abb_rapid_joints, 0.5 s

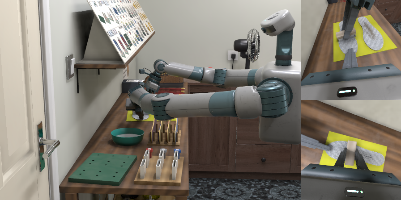R joints 76 45 -63 72 76 -77 -3, 807 -369 847, 39 18 -90, 45 -89 1, 33. L joints 80 -4 -84 51 102 -42 -31, 765 -276 835, 21 -75 -63, -97 -26 -1, 0. Torso joints 565. Base. Camera -58 1879 1446, 33 -92 -22, -94 -34 -1
T_ROB_R: MoveAbsJ [76.2,44.6,-63.4,72.3,75.9,-77.3,-3.1], vmax, fine, tool0;
T_ROB_R: g_MoveTo 33.3;
T_ROB_L: MoveAbsJ [80.3,-4.2,-84.4,50.9,102.2,-41.6,-31.5], vmax, fine, tool0;
T_ROB_L: g_MoveTo 0.0;
Set_torso [565.1];
Set_base [0.0,0.0,0.0];

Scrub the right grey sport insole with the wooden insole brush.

T_ROB_R: MoveAbsJ [75.3,44.2,-63.1,76.3,75.1,-78.3,0.9], vmax, fine, tool0;
T_ROB_R: g_MoveTo 0.2;
T_ROB_L: MoveAbsJ [80.0,-5.0,-84.8,49.3,102.3,-42.5,-32.0], vmax, fine, tool0;
Set_base [0.1,0.1,0.0];
